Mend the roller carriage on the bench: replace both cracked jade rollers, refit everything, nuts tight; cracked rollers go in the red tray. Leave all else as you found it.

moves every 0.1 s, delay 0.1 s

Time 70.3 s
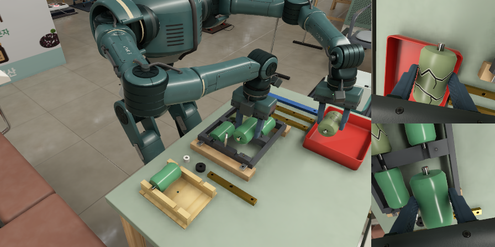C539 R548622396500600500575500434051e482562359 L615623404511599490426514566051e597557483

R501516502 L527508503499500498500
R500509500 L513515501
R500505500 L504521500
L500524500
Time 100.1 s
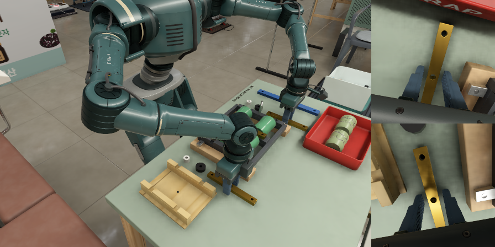C539 R533645363500600499566500575032e462568354 L595647441500600500434500425031e603570512

hold
R500500500500500500481 L500500500500499500481
hold
hold
L500500500
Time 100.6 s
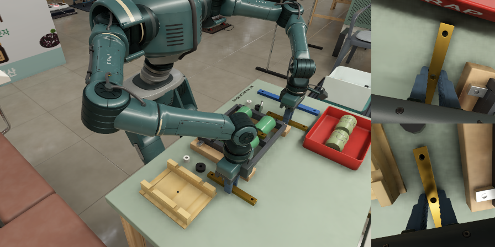C539 R533645364500600499566500575018e462568354 L596647441500600500434500425018e603570512

R500499500 L500499500
R500495500500500500495 L500494500
R500487500 L500486500
R500474501 L499474500
R500462504 L496463499
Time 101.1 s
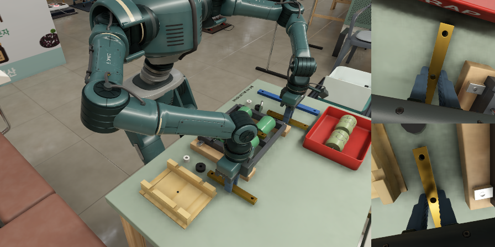C539 R533643364500600500566500575018e462567354 L595645441499600501434500425017e603569513

R499456511 L490457499
R499456520 L483456498
R498462530 L473462497
R498471539 L464470495
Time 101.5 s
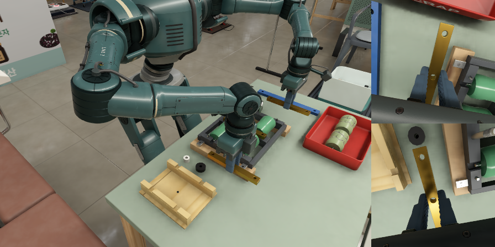C539 R532625369500600499566500575018e460560353 L591627440500600500434500424017e604562514

R497483543 L460482495
R497492543e515494503 L461492495e499493482
R498499534e514496503 L468498496
R499502523 L478501497
